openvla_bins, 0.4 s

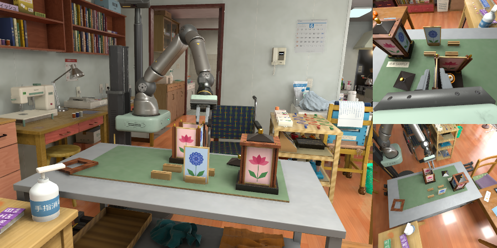R 64 -12 1164, -10 83 -55, -99 -5 12, 25. Base. Camera 395, 2 -98 -20

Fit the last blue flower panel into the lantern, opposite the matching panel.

121 104 94 130 79 119 58 128 128 128
